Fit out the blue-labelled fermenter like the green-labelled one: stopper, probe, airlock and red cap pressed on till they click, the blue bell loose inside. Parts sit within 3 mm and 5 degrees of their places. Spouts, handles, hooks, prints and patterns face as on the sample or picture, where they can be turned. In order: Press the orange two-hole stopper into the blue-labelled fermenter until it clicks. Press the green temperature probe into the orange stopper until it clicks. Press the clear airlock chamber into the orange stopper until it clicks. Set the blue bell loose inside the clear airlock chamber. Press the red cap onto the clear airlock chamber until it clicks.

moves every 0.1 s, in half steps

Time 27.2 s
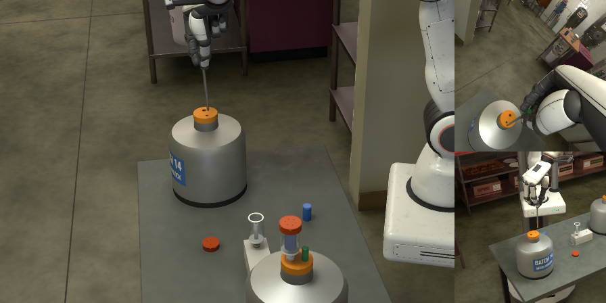C532 R476693658501600503469497595002t521554677i534576678m509579677r486559584l469558576e593629610

R501518523503504501500
R502518504
Rt501503499
Rr500500501l501500501
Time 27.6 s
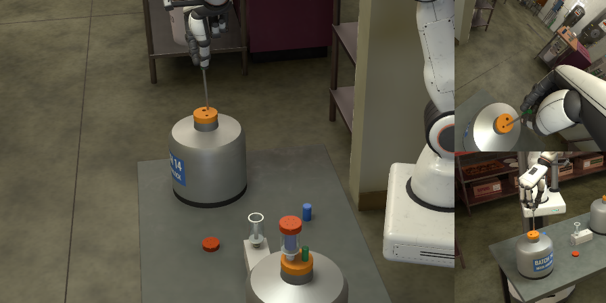C532 R476696661501600504471496596002t521554677i534576678m509579677r486559584l469558576e592629611

hold
Rr500500501
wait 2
R504498498
hold
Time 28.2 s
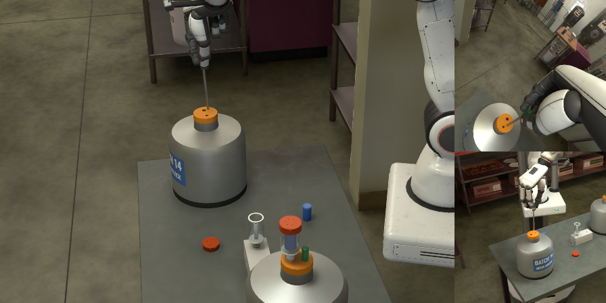C532 R476696661501600504471496596003t521553677i534576678m509579677r486559585l470558577e592629611

hold
hold
R504504500497500503500
R506510500496500506500
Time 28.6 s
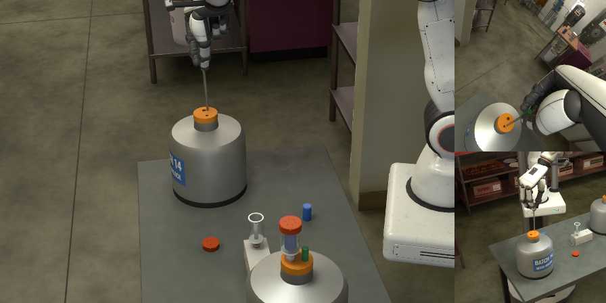C532 R476697660499600503471497596003t521553677i534576678m509579677r486559585l470558577e593629611

R507510501496502506500
R504506500
R503506501499500503500t500504499m500499500r500499501l500499501
R503508501
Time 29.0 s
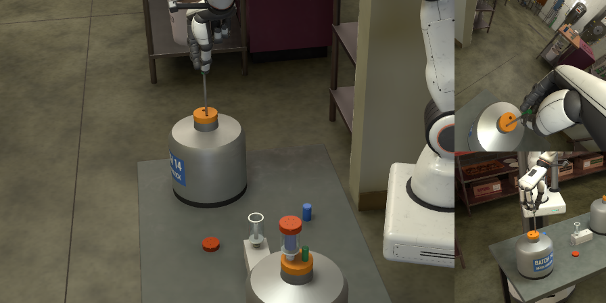C532 R477699660497600501471498596003t521553677i534576678m509579678r486559586l470557578e595629611

R504508500
R502508499
R502508499
Rt501504499m500498499
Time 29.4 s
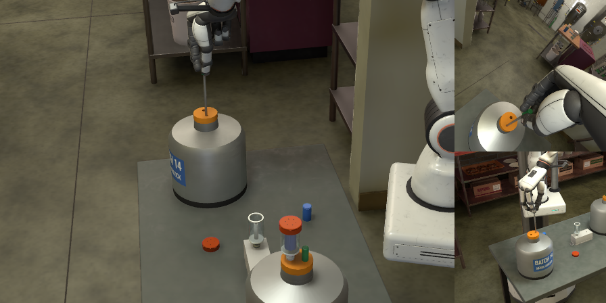C532 R477700660496600502471497596002t521554676i533575678m509579677r486558586l469557578e595629611

Rt501505499r499501499l501501499
Rr499501498
R503502501
R503494501l500500499
R503486501
R503486501t501504499
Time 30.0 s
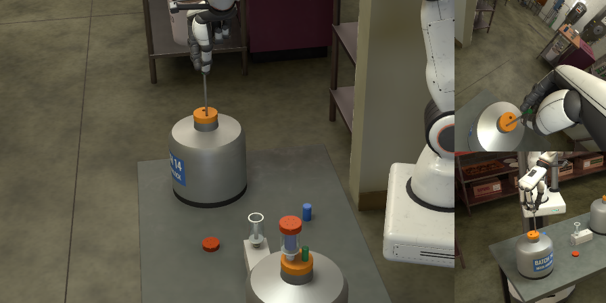C532 R477698660497600501471498596002t521554677i534576678m509579677r485559584l469557576e595629611

Rt500503499l501500500
Rr500500501l501500501
hold
hold
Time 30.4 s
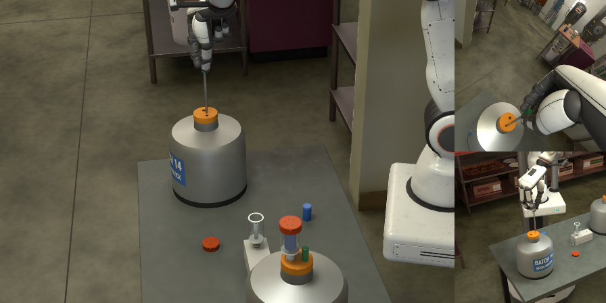C532 R477698660497600501471498596002t521553677i534575678m509579677r486559585l469557577e595629611

R501500497502500499500
R499500498504500498500
R499504498
R502508499
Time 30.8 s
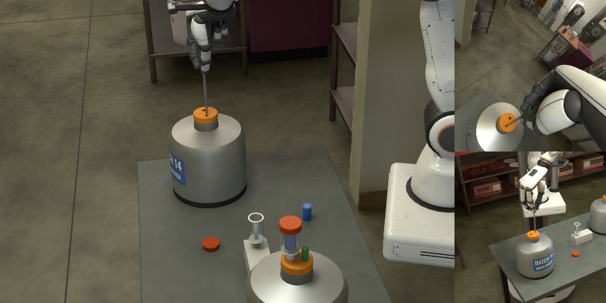C532 R476699660497600503471496596002t521553677i534575678m509579677r486559585l469557577e594629611

R502510499
R502508499
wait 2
R503498501
hold
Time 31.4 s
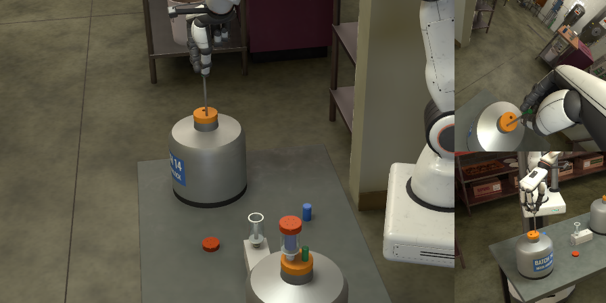C532 R476700660497600503471496596002t521553677i534575678m509579677r486559585l469557577e594629611

hold
hold
R502510499
R502522499
R503532501
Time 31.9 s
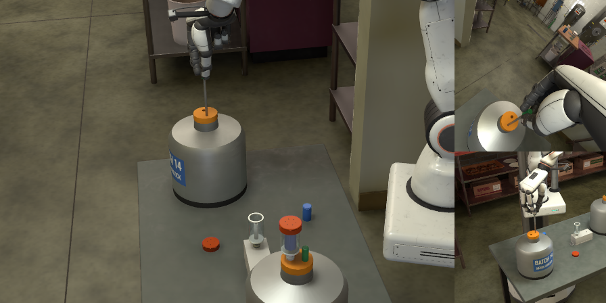C532 R476703660497600503471496596002t521553677i534575678m509579677r486559585l469557577e594629611

R503536501
R503546501
R502554499
R502560499
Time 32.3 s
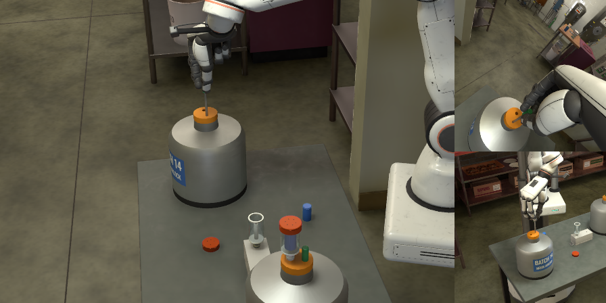C532 R476713660498600503471496596002t521553677i534575678m509579677r486559585l469557577e592629611

R502558499
R504550500
R504542500
R502532499
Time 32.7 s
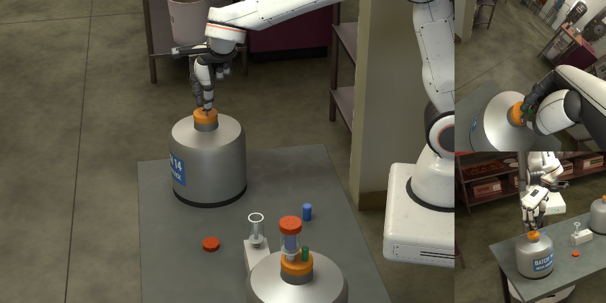C532 R476725660497600503471496596002t521553677i534575678m509579677r486559585l469557577e589630611

R502522499
R502510499
hold
hold
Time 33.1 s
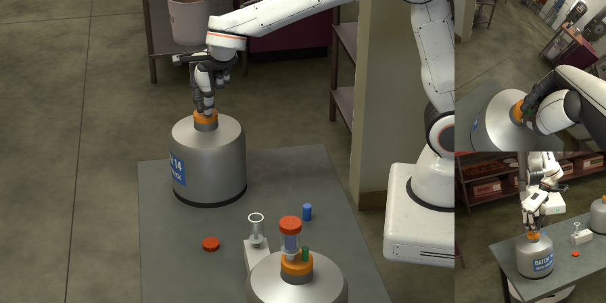C532 R476728660497600503471496596002t521554677i534575678m509579677r486559585l469557577e588630612

R502504499t502508498i499496499m500496499r500500501l501500501
R502510499t502514496i499493498m500494498r500500499l501500499
R502520499t503519493i498491496m499491496r500501497l501501498
R502530499t503521492i498490496m499490495r500501496l500501497
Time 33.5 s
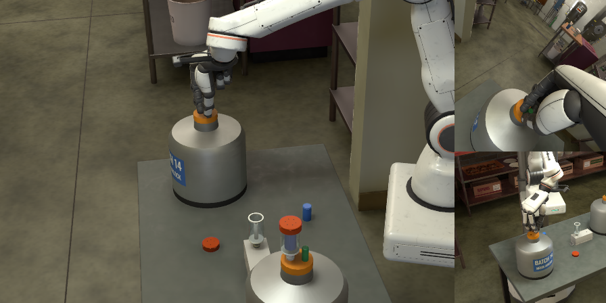C532 R476729660497600503471496596000t521555676i534573677m509578677r486559584l470558576e588631612

R502528499t503523491i497491496m499489495r500501496l500501497
Ri497491497r500501497l500501497
hold
Rr500501498
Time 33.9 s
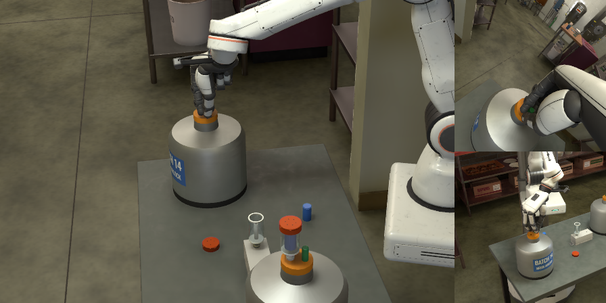C532 R476730660496600504471496596000t521557675i533572677m507578677r486560580l469559573e588631612

R501522502t502516494i498494497m500492497r500501499
R501512502t501506498i500498499m500497499r499500500
R501504502t500499500i500501500m500501500r500499501
R501502502t500499500i500501500m500501500
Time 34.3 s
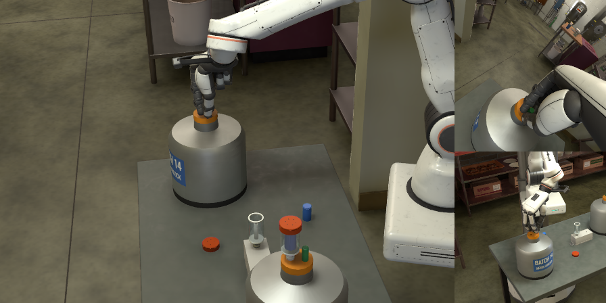C532 R476730660497600503471496596000t520556675i533572677m507579677r486560580l469559572e588631612

Rt500498500i500502500m500502500
Rt500498500i500503500m500503500
R503498501t500497500i500505501m500504501
R503484501i500505501m500504501
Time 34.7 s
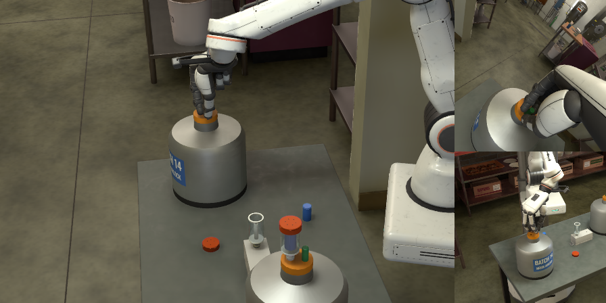C532 R476729660497600503471496596006t520552675i533576677m507583677r486560580l469559572e588631612

R503466503i500505500m500503500
R503450501t501492500i500516500m501508500r500500505l501498505
R503444497t501486501i501518501m501513501r500499505
R512452476499502498500t501482501i500520501m501517501l501498508
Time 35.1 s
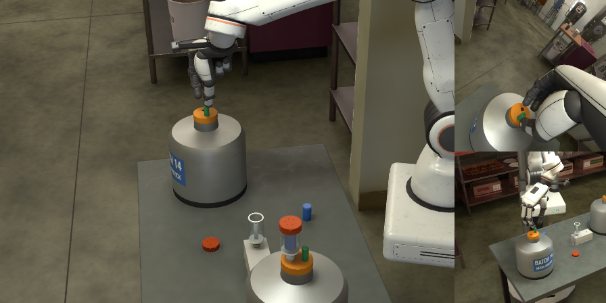C532 R477719659497600503472496596031t521542676i534594678m508594678r486559585l469557577e591630611

R520468450499504498500t500486501r500496505
R528492428500506500500m501505500r500497505l501499506
R533516413499506498500t500497500i500501500r500498504
R535530407499506498500r500500503
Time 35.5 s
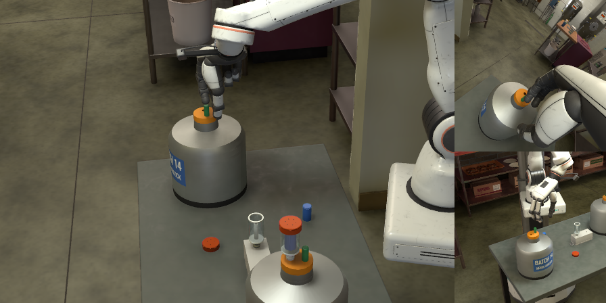C532 R483719642498600503476496597050t521531677i533602678m509602678r486556591l470556584e596628608

R537534407497506499500
R538536408497504497500r500501502
R537536411497504497500
R534536410497506497500r499501502
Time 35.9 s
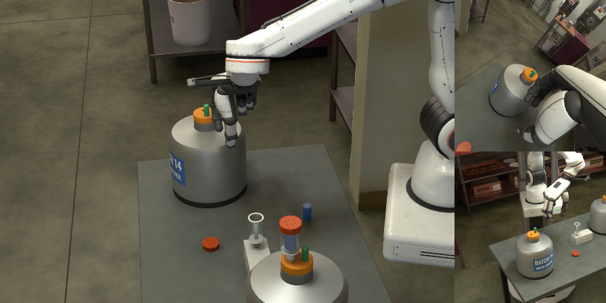C532 R490727622498600503480497598050t521531676i533602678m509602678r486557593l470556584e599628605

R534536410497506497500
R536540409497504497500
R535540412497504499500
R536540414497506499500
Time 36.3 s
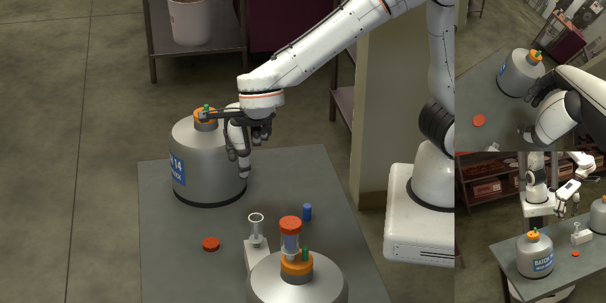C532 R498735602498600502484497599050t521531676i533602678m509602678r486557594l470556584e598628601

R534540414495506498500
R532542422495504498500
R528544432497504497500
R518540460497504497500
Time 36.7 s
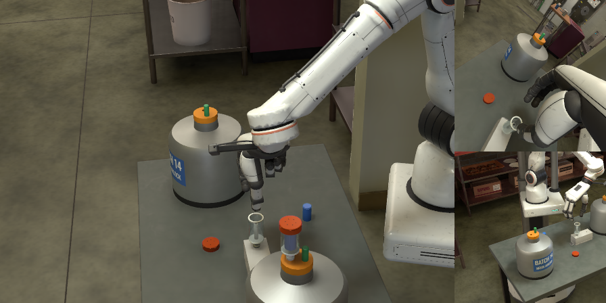C532 R504744586500600501488498599050t521531676i533602678m509602678r486557594l470556584e593630596

R507534486
R502520499
R503506501
hold
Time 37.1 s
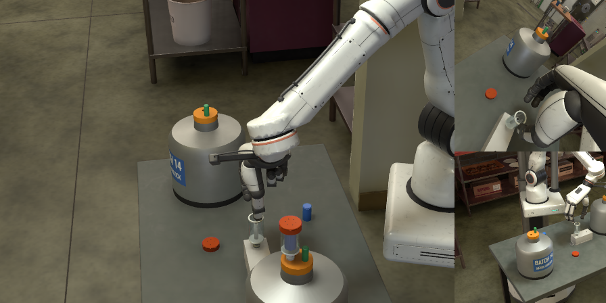C532 R504748585500600500488500599050t521531676i533602678m509602678r486557594l470556584e591630595

hold
R502512499501500502500t500503500i500497500m500497500
R504528498503500503500t500502500i500499500m500499500
R504540498t501505499i500497499m500498499r500501497l500500497
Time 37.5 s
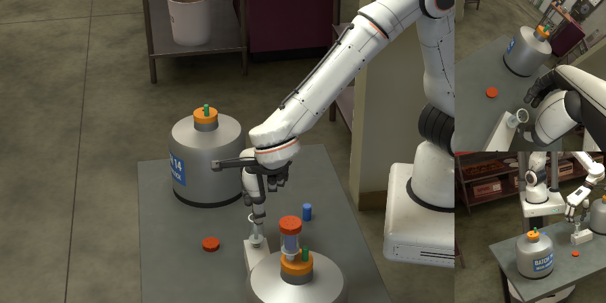C532 R505752584499600502488498599046t521533676i533600678m509601678r486557594l470556584e590631593

R502542499502500499500t500503500i500495500m500496500r500501500l500499500
R503536501t500503500r500500501
R503526501t500502501m500496501
R503512503t500503500i500495500m500495500
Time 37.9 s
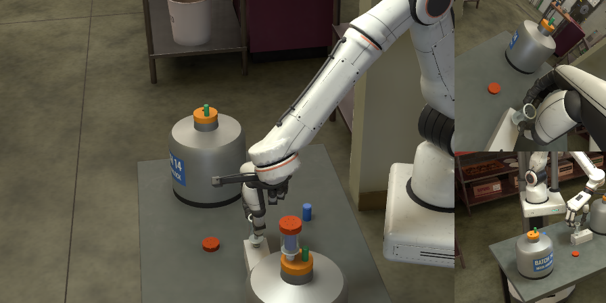C532 R505760584500600502488498599037t522537677i533595678m509596678r486557594l470555584e585633591

Rt500504500i500495500m500495500
R501498502t500504500i500495500m500494500
Rt500504500i500495500m500495500
Rt500499500i500499500m500495500
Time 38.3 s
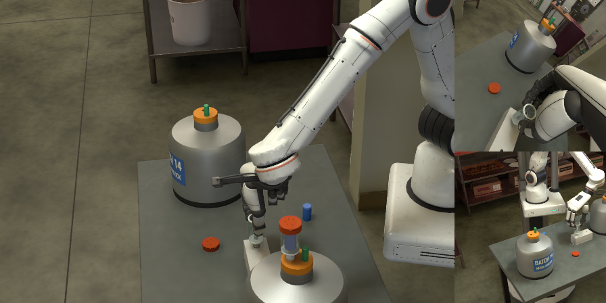C532 R505760584500600502488498599029t521539677i534590679m509589678r486557594l470555584e585633591

Rt500502499i500498499m500499499
Rt500506499i500497499m500499499r500500498l501501499
Rr500500496l501501497
Ri500498499r500500496l501501496
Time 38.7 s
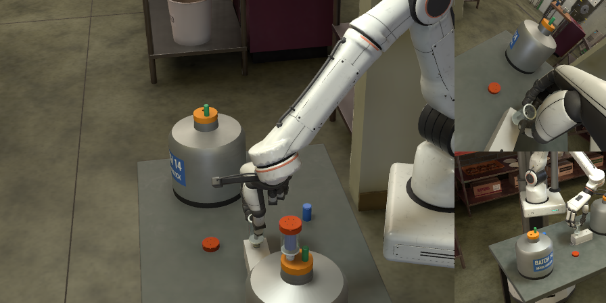C532 R505760584500600502488498599028t521540677i534590678m509589678r486557591l470556582e585633591

Rt501504499r500500496l500500496
Rr500501496l500501497
hold
hold
R500498504
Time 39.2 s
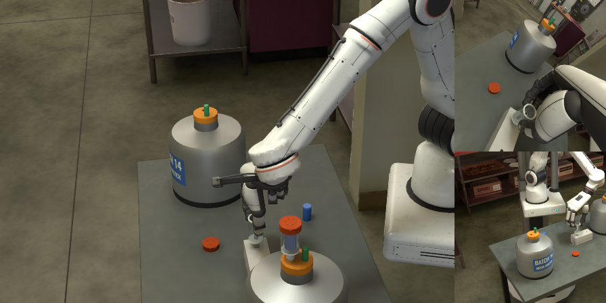C532 R505760584500600502488498599028t521540677i534590678m509589678r486558587l469557578e585633591

hold
hold
hold
R503480501
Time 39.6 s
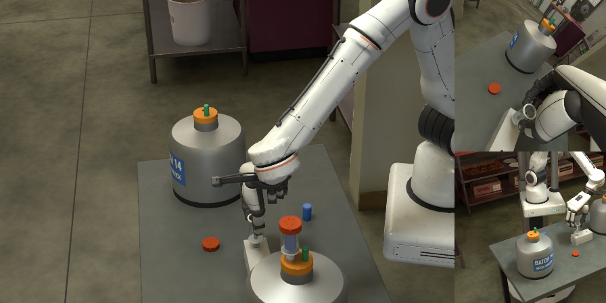C532 R505759585500600502488498599028t521540677i534590678m509589678r486558587l469557578e585633591

R502460504
R495448515
R489442531t501505499i499497500r500501499l501500499
R483436553m500498499r500501498
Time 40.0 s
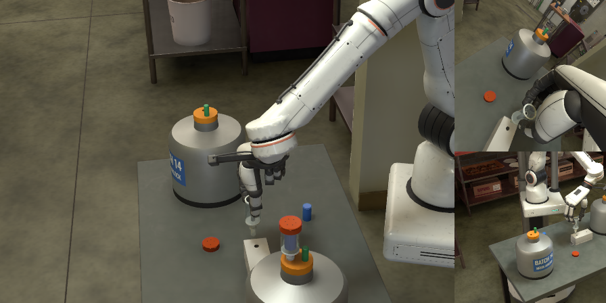C532 R503747589500600502488498599028t522540677i534590678m509589678r486558586l470557578e590631595

R476432573l500501499
R474434582r500501498l500501499
R472436583500502500500
R470434584
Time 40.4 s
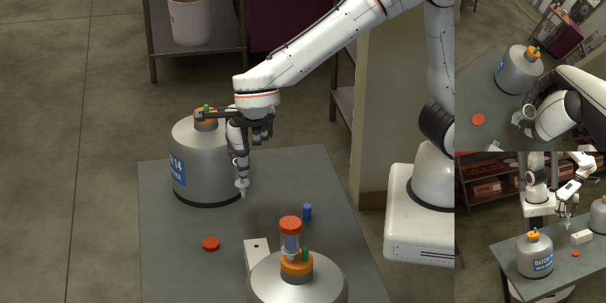C532 R496733607500600501488499599028t522540677i533590678m509589678r486559584l469558577e596629601

R471434586
R473434585
R473434585501500502500
R472436583
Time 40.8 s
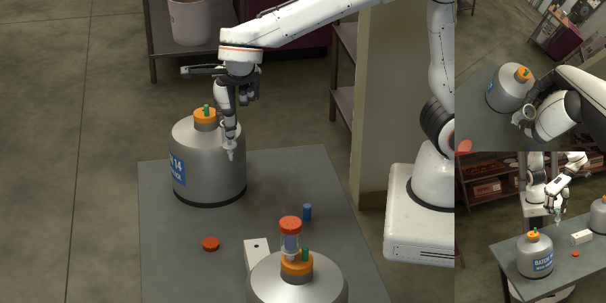C532 R490718626500600500488500599028t522540677i533590678m509589678r486559584l469558577e598628605

R471436586
R472438583
R471436586
R471436586
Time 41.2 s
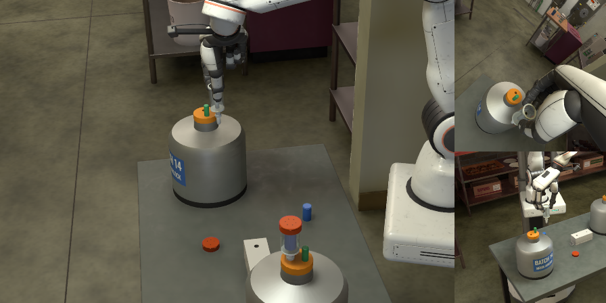C532 R483704644500600500488500599028t522540677i533590678m509589678r486559584l469558577e595628607

R471442586500500500500
R470454590
R469470593
R475508575
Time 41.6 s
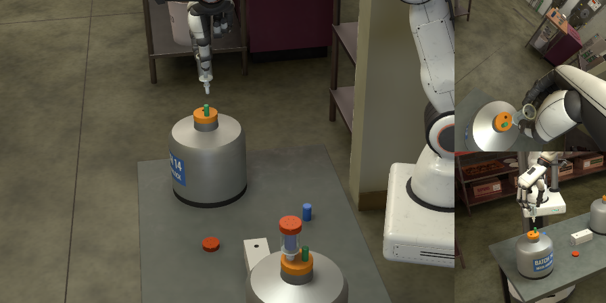C532 R476696664501600500488500599028t522540677i533590678m509589678r486559584l469558577e587631612

R483548548
R494558522
R501544502
R504522494
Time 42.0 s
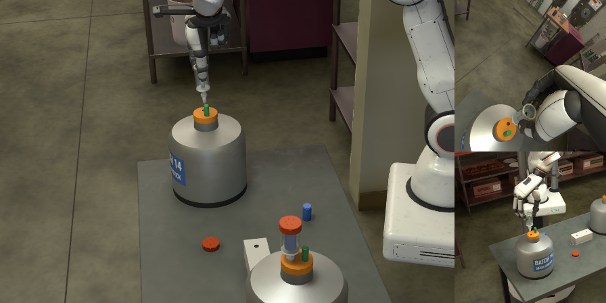C532 R475706668501600500488500599028t522540677i533590678m509589678r486559584l469558577e584632614

R503506497
hold
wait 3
R504498498
hold
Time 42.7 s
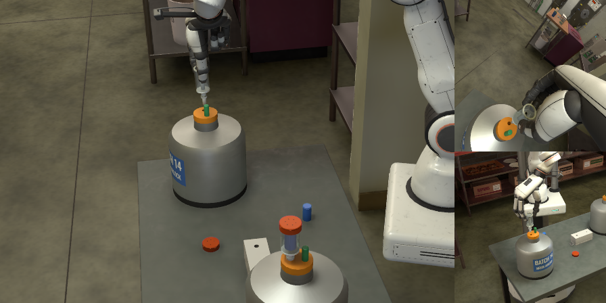C532 R475707668500600501488499599028t522540677i533590678m509589678r486559584l469558577e584632614

R504498498
hold
hold
R504506498500500504500
R506514498499500509500
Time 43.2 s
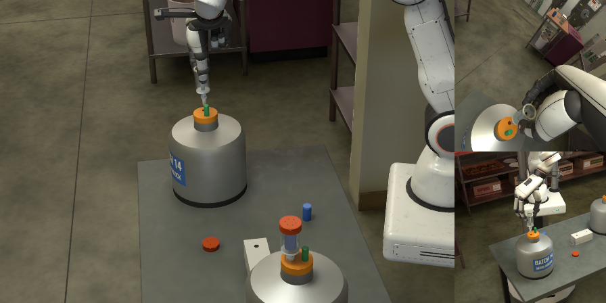C532 R475708668499600500488499599028t522540677i533590678m509589678r486559584l469558577e585632613

R506516500500500506500
R504510500
R502508499
R502510499
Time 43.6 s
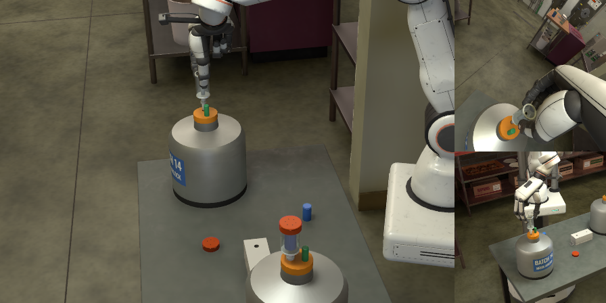C532 R475711668496600501488499599028t522540677i533590678m509589678r486559584l469558577e586631613

R503514501
R503516501
R502518499
R502516499
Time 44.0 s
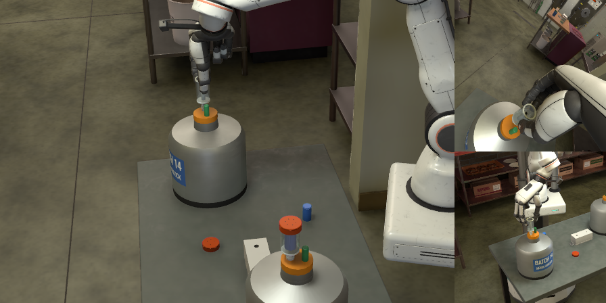C532 R475715668496600501488499599028t522540677i533590678m509589678r486559584l469558577e586631613

R504510500
hold
hold
R502500499
Rt501508499i499495499m500498500
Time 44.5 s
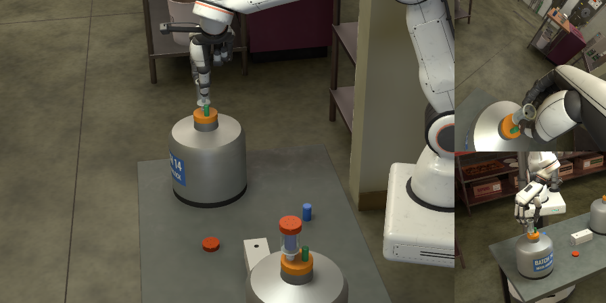C532 R475716668496600501488499599028t522540677i533590678m509589678r486559584l469558577e586631613

R502502499t501515496i499491497m500495498
R503504501t502524493i498487496m499490497r499501498l501500499
R503512501t502525492i498486495m499489496r499501497l500501497
R502518499r499501497
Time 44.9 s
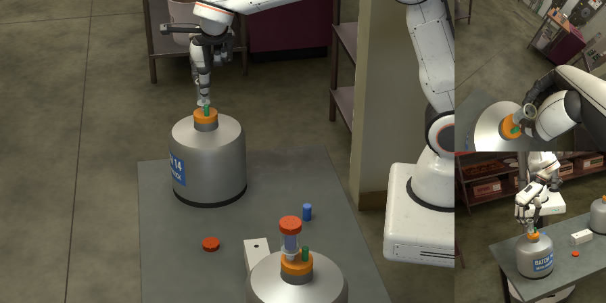C532 R475716668496600501488499599025t521542676i534589678m508588677r486560582l469559575e586631613

R502526499t503524493i498486496r500501497l500501498
R503532501r500501498l500500498
R504532500t503524493i498487496m500489496
hold
